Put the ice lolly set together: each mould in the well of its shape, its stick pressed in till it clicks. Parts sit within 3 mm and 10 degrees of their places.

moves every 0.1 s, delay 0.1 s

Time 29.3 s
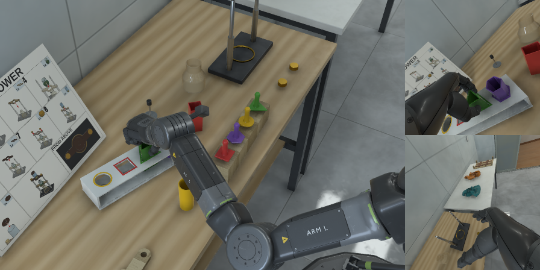C546 R581649536426562525547522585096t515488623i521606624m504606625r487607622l472604602e678606521 L463740473488598515564519425027t515476624i524434625m505433625r490458556l478458551e523712381

L500501499t500496499i499498500m501498500r500502502l501502502
Lt500508500i500488500m501489500r500502507l501501504
L500500499t500512500i500485500m501486500r500502509l500502504
L500494499t500514500i500486499m501486500l500501503
L500487500t500507500i500493500m500493500r500499503
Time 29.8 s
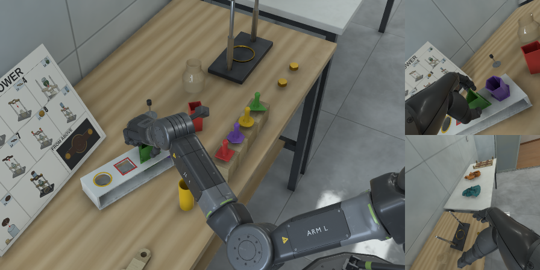C546 R581649536426563525547522585096t515488623i521606624m504606625r487607622l472604602e678606521 L463740472488598514564519425051t515486624i524420625m506420625r490460565l478460555e523712381

L500482500i500498500m500498500r500500502l500500502
L502481501500501501500i500501500m500501500
L506476505500503502500
L511471511499505504500l501500502
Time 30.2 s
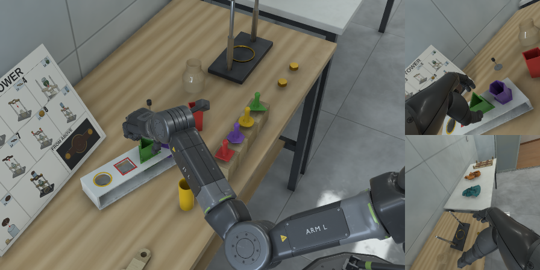C546 R581649536426563525547522585096t515488623i521606624m504606625r487607622l472604602e678606521 L464733473487598515562520424055t515488624i524419625m506418625r490460566l478460557e522710381

L521470522497509507500l501501502
L530472531495513510500
L536480538494516511500
L539487541494517512500e499492524
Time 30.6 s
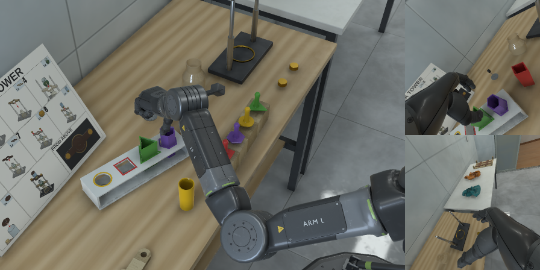C546 R581649536426563525547522585096t515488623i521606624m504606625r487607622l472604602e678606521 L473723483478597512548522415054t515488624i524419625m507418625r490460566l479461559e520707387

L541494543495517512500
L541497544495517512500
L541502542495516512500
L536506538495515511500
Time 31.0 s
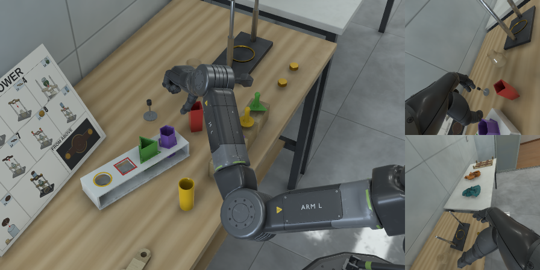C546 R581649536426563525547522585096t515488623i521606624m504606625r487607622l472604602e678605521 L488722500465593511525521405054t515488624i524419625m507418625r490460566l479461559e522705398

L526515527497510508500
L514521514499506504500
L506518503
L501508499500501500500
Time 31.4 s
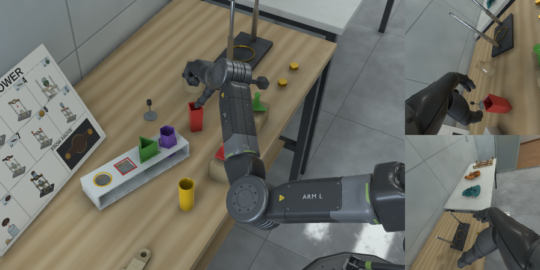C546 R581649536426563525547522585096t515488623i521606624m504606625r487607622l472604602e678605521 L495728507460591512514519403054t515488624i524419625m507418625r490460566l479461559e525707402

hold
hold
hold
hold
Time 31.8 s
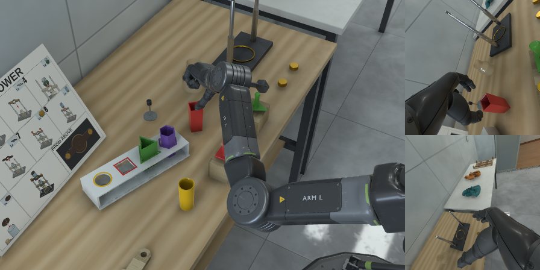C546 R581649536426563525547522585096t515488623i521606624m504606625r487607622l472604602e678606521 L495729507460591512514519403054t515488624i524419625m507418625r490460566l479461559e525707402

L500499499
hold
L500499499
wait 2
L500507499
L499515498
L499522498
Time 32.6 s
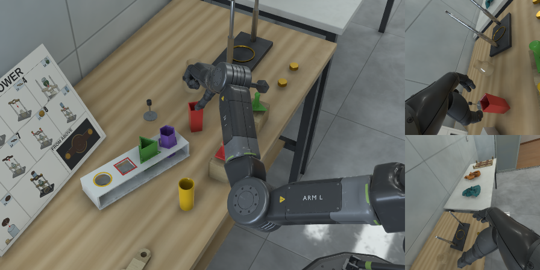C546 R581649536426562525547522585096t515488623i521606624m504606625r487607622l472604602e678605521 L495731507460591512514519403054t515488624i524419625m507418625r490460566l479461559e525708402

L499523498
L500521499
L501518499
L500509499
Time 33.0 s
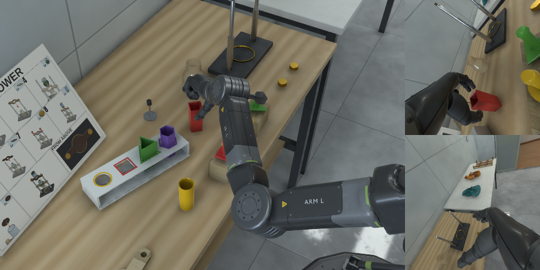C546 R581649536426563525547522585096t515488623i521606624m504606625r487607622l472604602e678605521 L494739507460591512514519403054t515488624i524419625m507418625r490460566l479461559e527712401

L500504499
hold
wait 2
L500500499t500494500i500506500m500505500
L500501499t500489500i500511500m500511500
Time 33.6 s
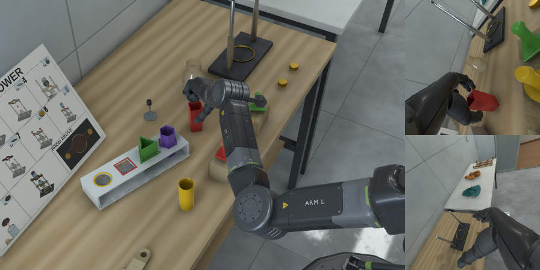C546 R581649536426563525547522585096t515488623i521606624m504606625r487607622l472604602e678605521 L494741507460591512514519403054t515488624i524419625m507419625r490460566l479461559e528712401

Lt500488500i500512500m500512500
Lt500489500i500512500m500512500
Lt500490500i500504500m500505500
Lt500501500i499500500m499500500
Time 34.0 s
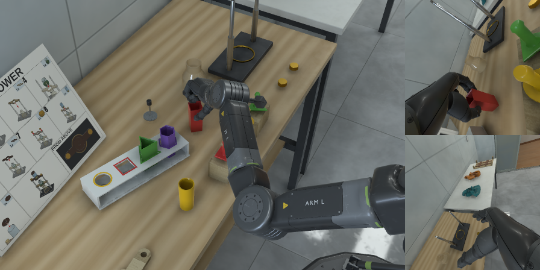C546 R581649536426563525547522585096t515488623i521606624m504606625r487607622l472604602e678605521 L494741507460591512514519403031t515478625i524431625m507431626r490460566l479461559e528712401

Lt501494498i499502499m500502498r500500498l500500499
Lt502488496i499506498m500506497r500500497l500500498
Lt502483496i499508498m500508497l501500497
L500498499r500500497
